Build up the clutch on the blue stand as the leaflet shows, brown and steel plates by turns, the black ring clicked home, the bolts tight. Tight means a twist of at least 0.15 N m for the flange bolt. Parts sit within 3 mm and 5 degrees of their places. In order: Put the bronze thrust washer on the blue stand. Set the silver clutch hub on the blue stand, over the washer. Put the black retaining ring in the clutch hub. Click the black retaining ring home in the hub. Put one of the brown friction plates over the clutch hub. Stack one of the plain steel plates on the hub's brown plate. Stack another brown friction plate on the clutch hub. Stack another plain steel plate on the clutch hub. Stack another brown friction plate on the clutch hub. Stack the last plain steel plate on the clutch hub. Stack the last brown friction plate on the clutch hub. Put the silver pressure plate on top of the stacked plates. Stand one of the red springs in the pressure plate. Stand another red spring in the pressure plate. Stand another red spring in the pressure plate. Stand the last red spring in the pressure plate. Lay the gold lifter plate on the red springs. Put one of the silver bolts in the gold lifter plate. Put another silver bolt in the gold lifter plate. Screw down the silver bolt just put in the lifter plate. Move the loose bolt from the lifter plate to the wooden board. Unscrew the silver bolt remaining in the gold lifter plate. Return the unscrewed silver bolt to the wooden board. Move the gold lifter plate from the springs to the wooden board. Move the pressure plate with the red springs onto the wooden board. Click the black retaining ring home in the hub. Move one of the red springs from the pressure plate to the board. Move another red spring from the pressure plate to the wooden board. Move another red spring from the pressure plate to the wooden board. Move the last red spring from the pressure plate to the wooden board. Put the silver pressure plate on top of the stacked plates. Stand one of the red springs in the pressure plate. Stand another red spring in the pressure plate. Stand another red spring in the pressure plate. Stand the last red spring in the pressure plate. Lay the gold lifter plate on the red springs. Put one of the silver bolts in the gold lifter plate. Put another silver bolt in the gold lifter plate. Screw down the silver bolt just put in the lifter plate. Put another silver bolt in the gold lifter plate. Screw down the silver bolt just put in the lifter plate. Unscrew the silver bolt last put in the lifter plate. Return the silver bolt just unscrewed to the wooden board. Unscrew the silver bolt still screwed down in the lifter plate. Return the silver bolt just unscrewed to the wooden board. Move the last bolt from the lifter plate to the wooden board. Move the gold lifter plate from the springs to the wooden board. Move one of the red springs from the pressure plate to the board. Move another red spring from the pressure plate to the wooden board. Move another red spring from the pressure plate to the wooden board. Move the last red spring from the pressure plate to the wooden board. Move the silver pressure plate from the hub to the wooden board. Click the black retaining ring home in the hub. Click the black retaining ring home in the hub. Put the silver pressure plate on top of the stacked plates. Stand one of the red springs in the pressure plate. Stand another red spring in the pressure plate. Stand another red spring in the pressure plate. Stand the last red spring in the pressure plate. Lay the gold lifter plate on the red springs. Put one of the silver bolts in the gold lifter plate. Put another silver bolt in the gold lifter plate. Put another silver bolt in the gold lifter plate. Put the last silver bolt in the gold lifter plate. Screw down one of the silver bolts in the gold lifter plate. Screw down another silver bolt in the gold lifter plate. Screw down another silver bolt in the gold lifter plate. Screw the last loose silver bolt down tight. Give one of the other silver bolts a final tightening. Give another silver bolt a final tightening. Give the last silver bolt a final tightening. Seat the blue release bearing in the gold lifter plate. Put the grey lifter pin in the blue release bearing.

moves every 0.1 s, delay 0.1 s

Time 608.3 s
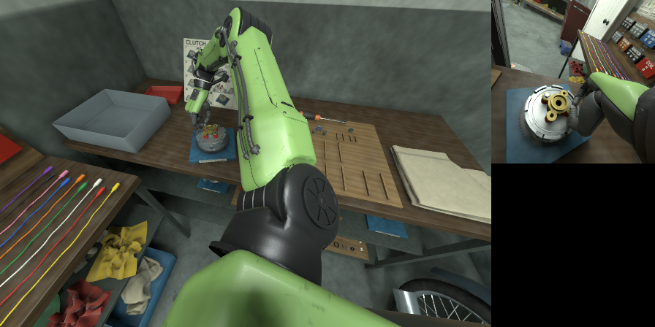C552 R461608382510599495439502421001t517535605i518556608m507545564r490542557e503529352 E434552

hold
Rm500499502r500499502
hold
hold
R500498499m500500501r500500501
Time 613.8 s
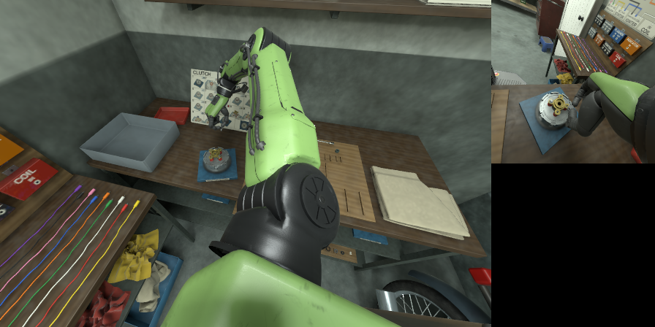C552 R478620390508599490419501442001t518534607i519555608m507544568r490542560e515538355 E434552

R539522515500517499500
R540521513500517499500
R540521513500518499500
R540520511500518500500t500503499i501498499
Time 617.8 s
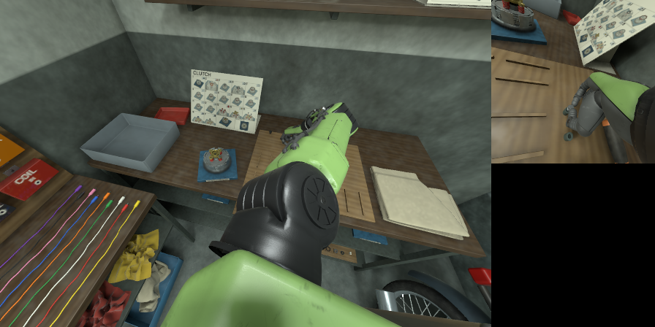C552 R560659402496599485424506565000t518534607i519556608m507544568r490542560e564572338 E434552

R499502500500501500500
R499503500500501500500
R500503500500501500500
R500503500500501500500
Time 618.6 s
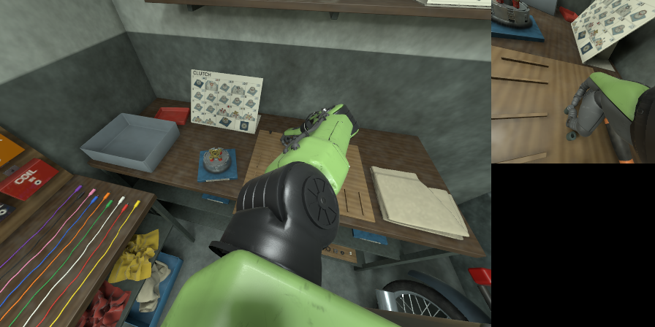C552 R560662402496599486427506568000t518535607i519556608m507544568r490542560e564573338 E434552

hold
R500501500500500500500
R500502500500501500500
R500502500
R500502500500501500500
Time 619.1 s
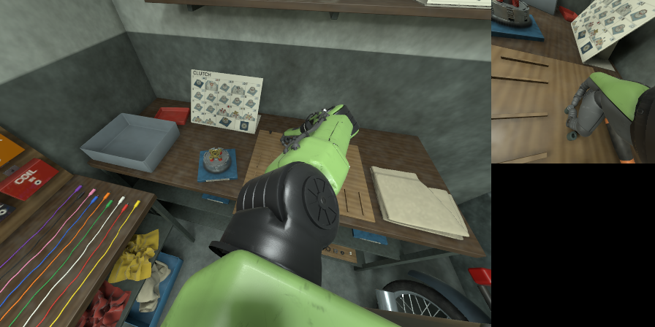C552 R560662402496599486427506568000t518535607i519556608m507544568r490542560e564573338 E434552

hold
Rt501502499i500498499
Rt500501500i500499500
Rt500499500i500501500
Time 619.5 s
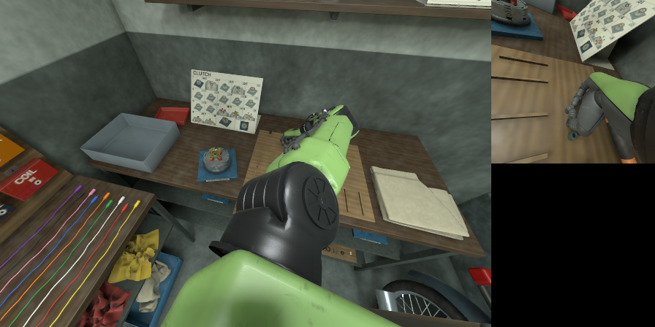C552 R560663402495599487428506569000t518535607i519556608m507544568r490542560e564573337 E434552

Rt500497500i500502500
Rt500496500i500504499
Rt500495501i500506500
Rt500497500i499507500m500500503r500499503
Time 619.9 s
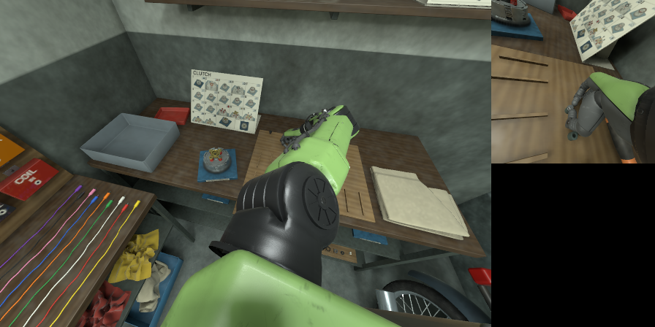C552 R560663402495599487428506569003t518532606i519558608m507544568r490542560e564573337 E434552

Rt500499500i499505500m500500504r500499504
Rm500500505r500499505
hold
hold
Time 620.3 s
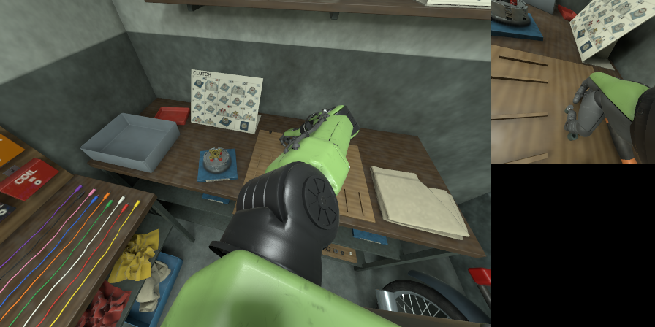C552 R560663402495599487428506569009t518530607i518564608m507544572r490540564e564573337 E434552

Rr500500501
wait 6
R500494500499499501500
R500489501498497501500
R499488500499494500500
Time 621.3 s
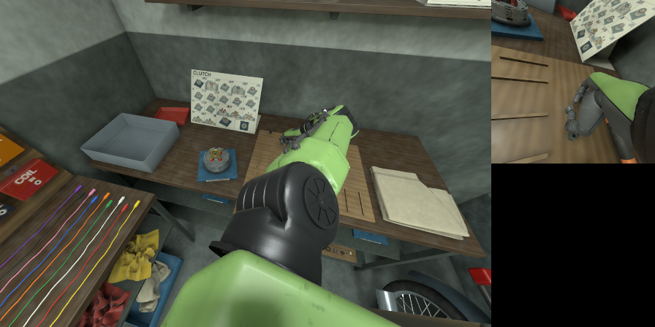C552 R560662402495599486427506568009t518530607i518565608m507544574r490540566e564573338 E434552

R497490499500491501500
R490491499502488501500
R481492498502485501500
R472492497501483502500
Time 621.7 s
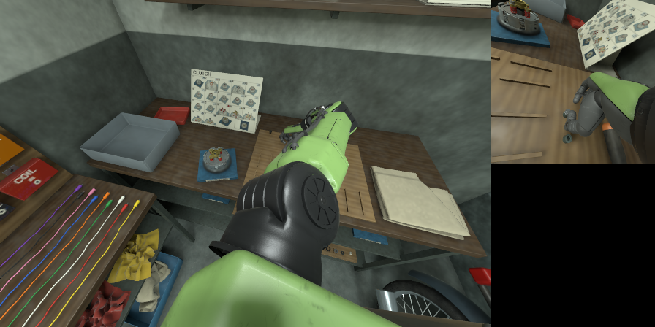C552 R558657402496599486419505559009t518530607i518565608m507544574r490540566e563571339 E434552

R466493496501482502500
R463492496501482502500
R460492495501482502500
R459491493501483502500
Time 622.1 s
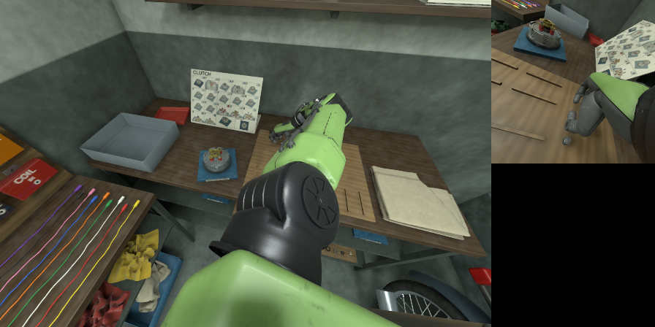C552 R544654401497599486406502535009t518530607i518565608m507544574r490540566e559567343 E434552

R458490492501483503500
R457490492500482503500
R456490491500482502500
R456489490501482502500
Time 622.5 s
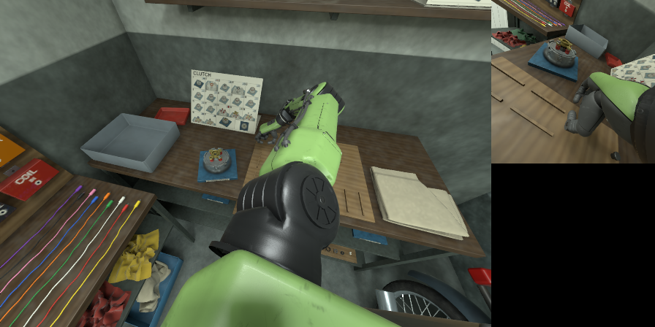C552 R526650398497599487400498509009t518530607i518565608m507544574r490540566e552562347 E434552

R456488488501483502500
R456487486501483502500
R455486485501482502500
R455486483501482502500
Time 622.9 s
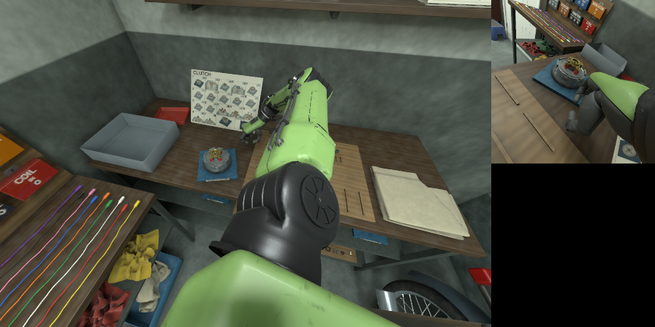C552 R507645393498599488402496483009t518530607i518565608m507544574r490540566e543555352 E434552

R456486481501482502500
R458487479502483502500
R460488477502483502500
R464491476502484502500
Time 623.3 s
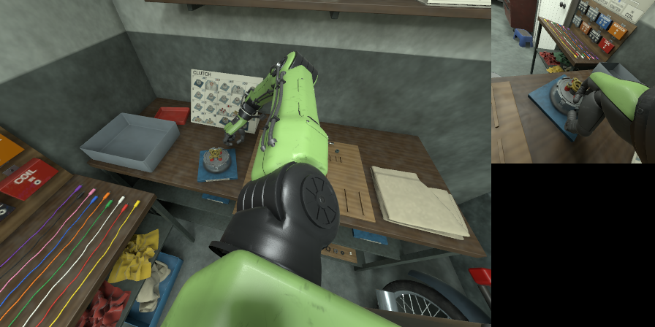C552 R488640385499599489410494457009t518530607i518565608m507544574r490540566e532548354 E434552

R470495476502486501500
R478499480502490501500
R486502485502493501500
R492502491502496500500
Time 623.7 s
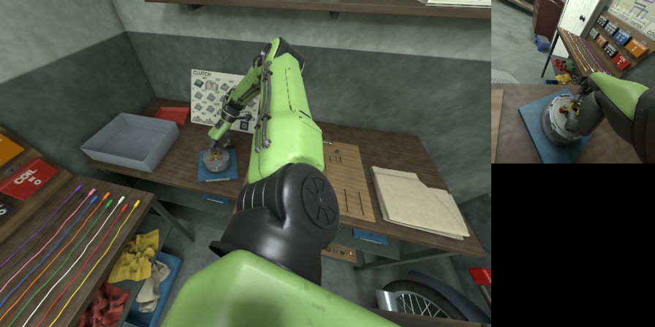C552 R475638376499600493421495439009t518530607i518565608m507544574r490540566e523542355 E434552

R496502494501498500500
R498501497
R499500499
hold
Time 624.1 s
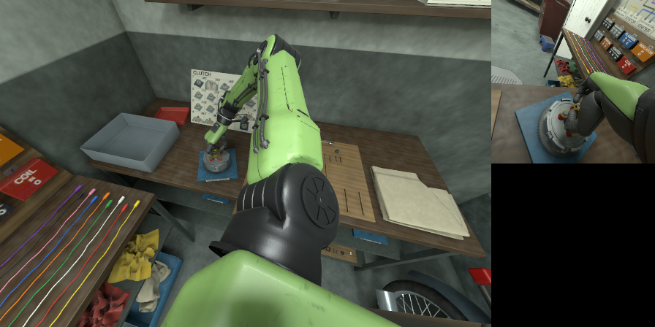C552 R472638373499600495424496436009t518530607i518565608m507544574r490540566e521541355 E434552

hold
R500499500500499500500
R500500500
R500504500500500500500e500504500
R500508499e501509500
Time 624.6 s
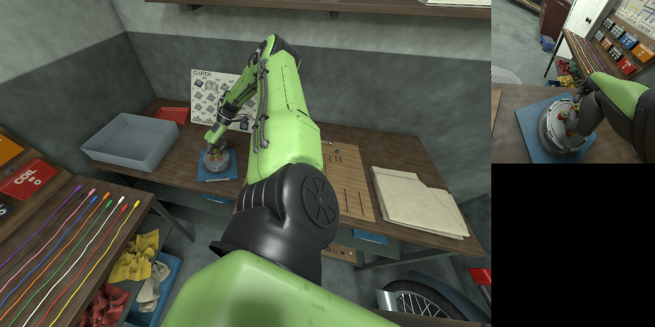C552 R472638373499600495424496435009t518530607i518565608m507544574r490540566e521541355 E434552

R500509500e500509500
hold
R499501500
hold
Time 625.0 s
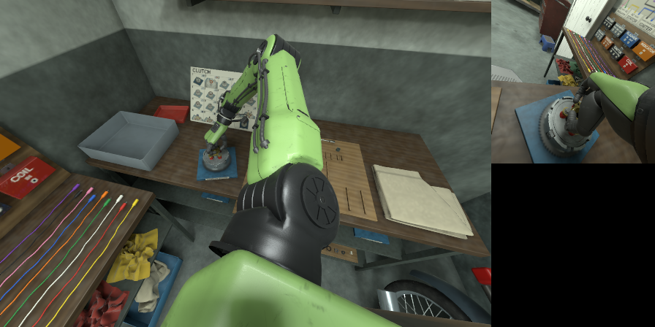C552 R472638373499600495424496435009t518530607i518565608m507544574r490540566e521541355 E434552

R500500499
hold
hold
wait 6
R501502499501499500500
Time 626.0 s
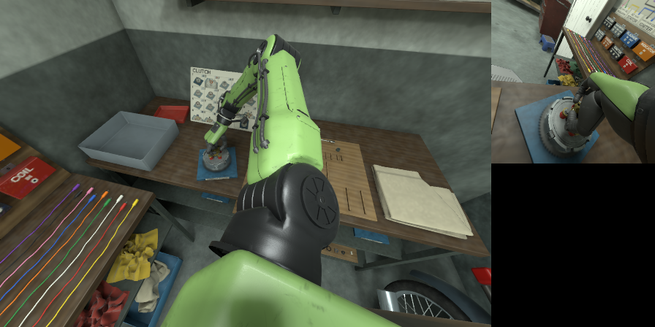C552 R472638373499600495424496435009t518530607i518565608m507544574r490540566e521541355 E434552

R501505499
R501507499502500500500
R501507500503500500500
R500505499503500499500
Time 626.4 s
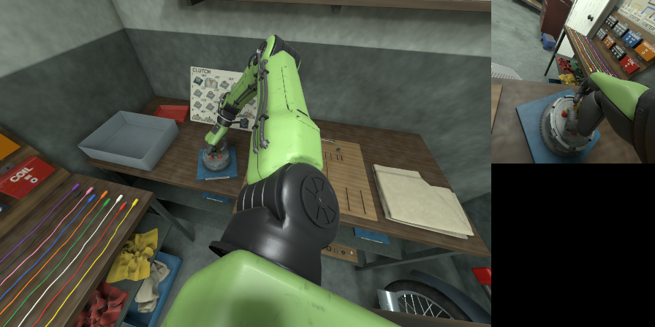C552 R473640373499600497424497435009t518530607i518565608m507544574r490540566e521541355 E434552

R500503499
R500502499
hold
hold
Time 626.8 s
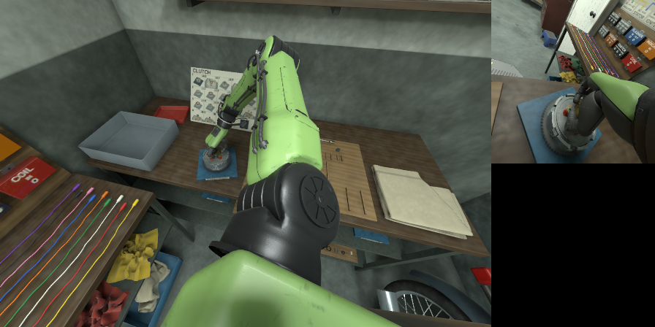C552 R473642372500600499424500435009t518530607i518565608m507544574r490540566e521541355 E434552

hold
Rt500505500i500495500
hold
Ri500494500
Ri501494500
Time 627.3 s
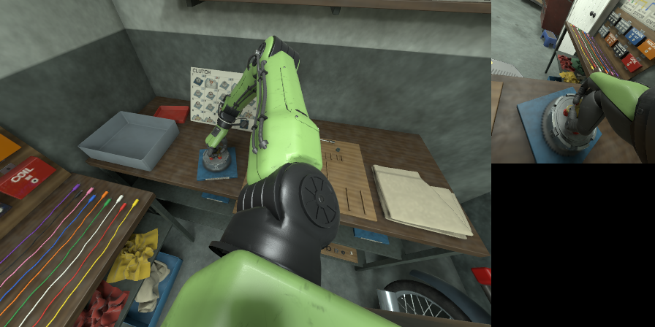C552 R473642372500600499424500435004t518533607i518561608m507544574r490540566e521541355 E434552

Ri501494500
Rt500501500i501494500
Ri500499499
Rt500501498i500498498
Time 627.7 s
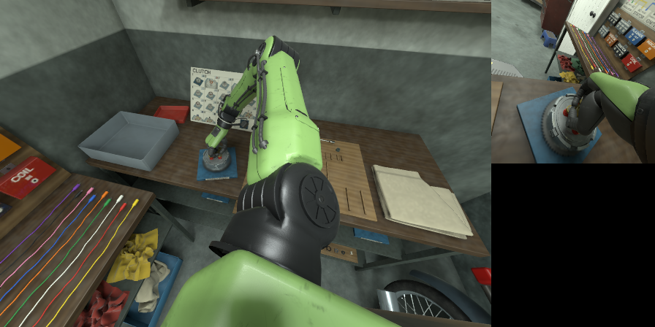C552 R473642372500600499424500435000t518534607i519556609m507544574r490540566e521541355 E434552

Rt501503497i501496496m500500497r500500497
Ri501495497
Rt500504498i501495498m500500497r500500497
Rt500502499i500496499m500500497r500500497
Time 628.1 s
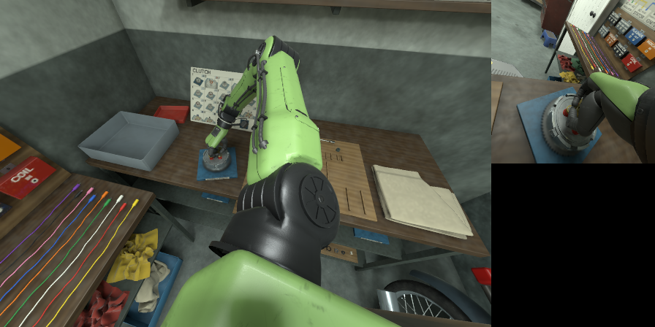C552 R473642372500600499424500435000t518534606i519556608m507544572r490540564e521541355 E434552

Rm500500497r500500497
Rm500500497r500501498
hold
hold
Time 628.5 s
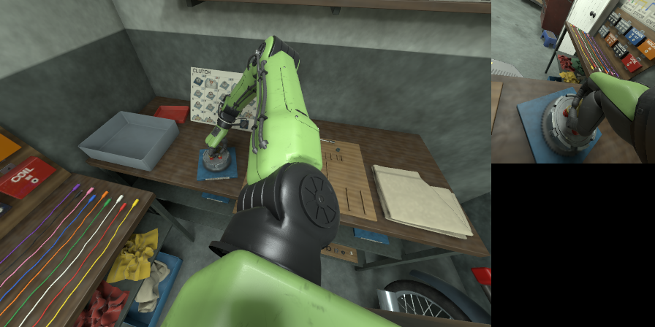C552 R473642372500600499424500435000t518534607i519555609m507544567r490541560e521541355 E434552

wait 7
Ri501499499m500500501r500500501
Rt500498500i500504500m500500502r500500502
Ri500505500m500500503r500500503
Rt501497500m500500503r500500503
Ri499502500m500500503
Rr500500502
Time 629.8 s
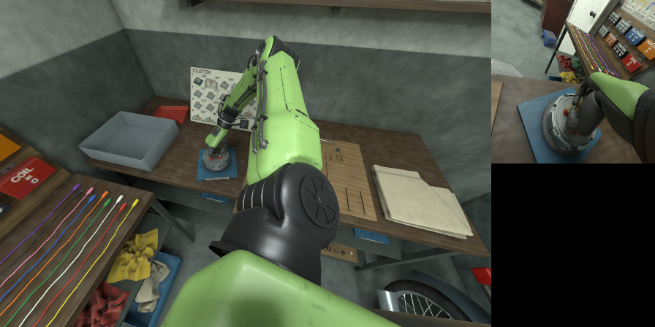C552 R473642372500600499424500435004t518532606i519560609m507544570r490541563e521541355 E434552

Rt501501500i500499500m500500502
Rt500503499i500496499r500500502
Rt500506499i501492499
Rt500508498i501491498m500501501
Rt499506499i501493498
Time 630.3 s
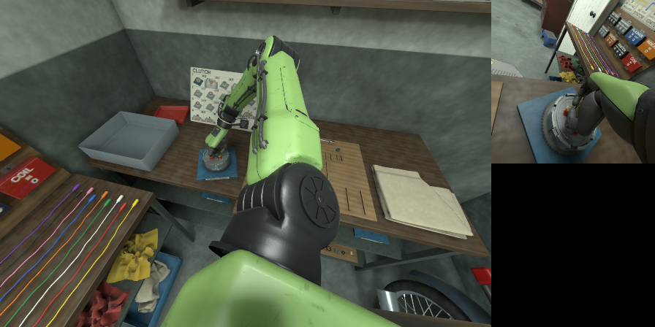C552 R473642372500600499424500435001t519534606i518556608m507544573r490541566e521541355 E434552

hold
Rt498506498i502493497m500500501r500500501
Rt498506497
Rt497507497i502493497
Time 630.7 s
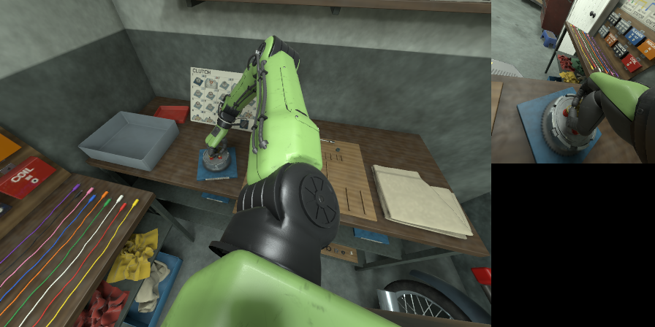C552 R473642373500600499424500435000t517535607i519555609m507544574r490541567e521541355 E434552

Ri502493497
Rt498508497
Rt498508497i501492497
Rt499508497i500492496
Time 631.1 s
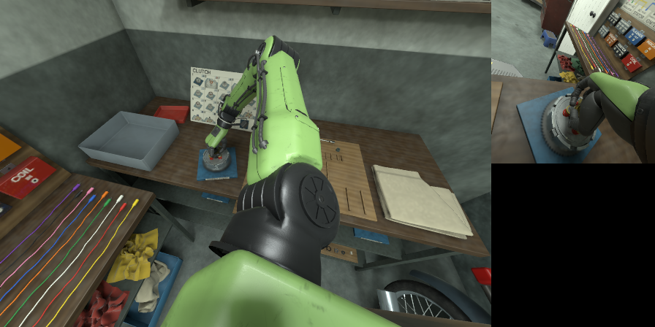C552 R473642373500600499424500435000t514536607i523554610m507544574r490541567e521541355 E434552

Rt496501499i502499499
Rt495499499i503502499
Ri503504499
Rt500497500i501505500
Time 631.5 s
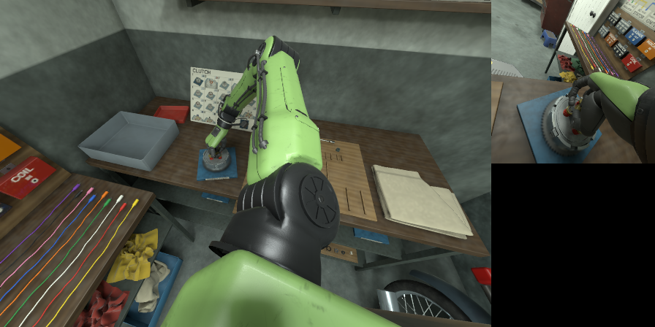C552 R473642372500600499424500435000t509536606i526554609m507544574r490541567e521541355 E434552

Rt505497500i496505500
Rt509497500i492504500
Rt509498500i492502500
Rt505500500i495498500
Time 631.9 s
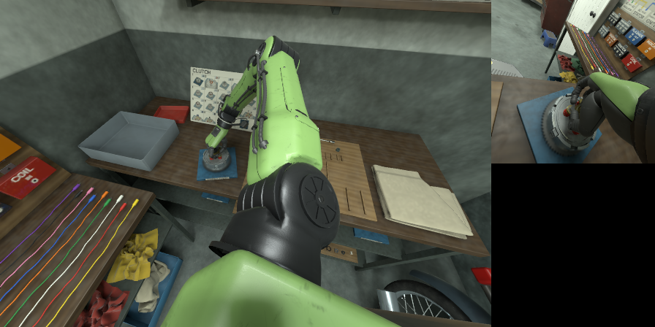C552 R473642372500600499424500435004t515533606i521560608m507544574r490541567e521541355 E434552

Rt502504499i499494499
Rt500507498i501491498
Rt499507498i501492498
hold
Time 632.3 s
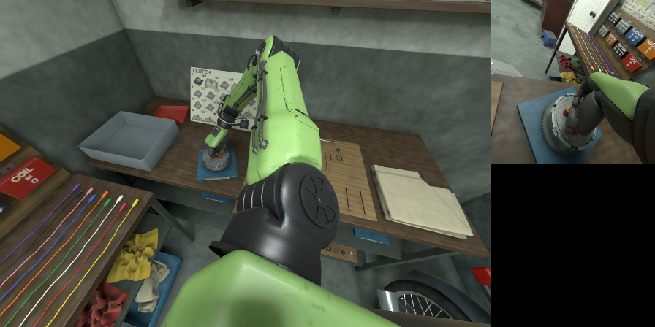C552 R473642372500600499424500435001t518534606i519556609m507544574r490541567e521541355 E434552

hold
Rt498506497i502493497
Rt498507497
Rt497507497i503493497
Rt497508497
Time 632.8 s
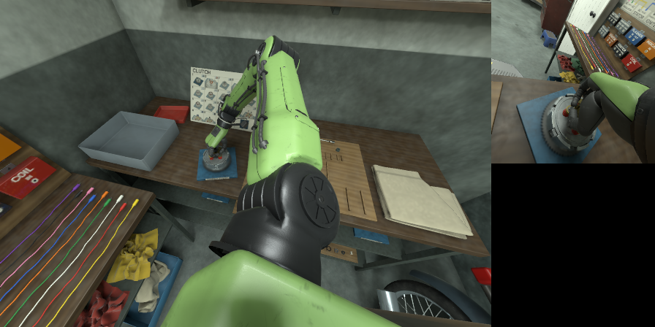C552 R473642373500600499424500435000t516535607i520555609m507544574r490541567e521541355 E434552

Ri502493497
Rt499508497i500492496
Rt498501499i502498499
Rt496499499i502501499
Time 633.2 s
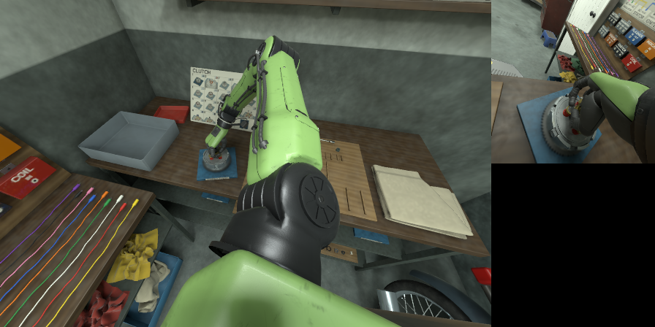C552 R473642373500600499424500435000t512536607i525553609m507544574r490541567e521541355 E434552

Rt496498499i503504500
Rt498498500i502504500
Rt503497500i498505500
Rt507497500i493504500
